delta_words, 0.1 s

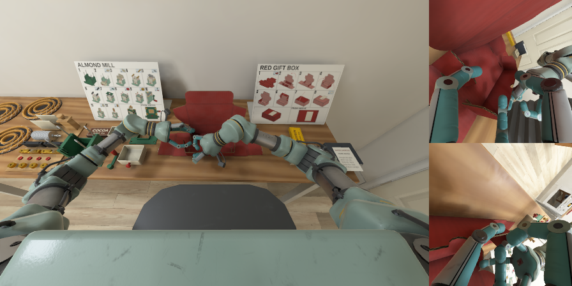R -85 551 319, -67 75 -1, -74 -66 -6, 10, tips 0 1 146, 17 9 109, -16 9 109. L -113 522 405, 94 34 5, 34 -94 4, 63, tips 0 37 147, 42 -20 148, -31 -13 146. Base. Head 0 55. Camera 617, 0 82 57, 100 0 0

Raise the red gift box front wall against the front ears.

R down 3 away 2 tipaway 0 close 1t500498501i500500500m500500500 L down 11 near 1 tipaway 2 tipleft 1 open 7t500500500i499484499m500494500 B500500500
